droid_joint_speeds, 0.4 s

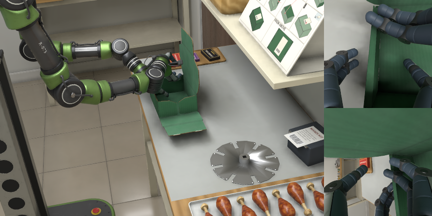R joints -23 8 72 107 -44 51, 588 136 103, 54 65 -54, -1 -64 -77, 36, tips 0 -29 146, 12 30 147, -12 17 144. L joints -6 -12 99 48 -53 60, 528 118 36, 68 -1 -73, -2 -100 0, 88, tips 0 59 144, 12 -46 147, -12 -45 146. Torso joints 747. Base. Camera 289 -1529 996, 11 84 -54, 98 -18 -7

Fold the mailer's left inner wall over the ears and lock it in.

[-0.09, -0.02, 0.31, -0.26, 0.15, 0.38, 0.53, 0.000, 0.000, 0.000, 0.000, -0.003, 0.001, 0.000, 0.023, -0.006, -0.02, 0.02, -0.01, -0.05, -0.03, 0.09, 0.40, 0.000, -0.022, 0.004, 0.000, 0.000, 0.000, 0.000, 0.000, 0.000, 0.000, 0.000, 0.000, 0.000]
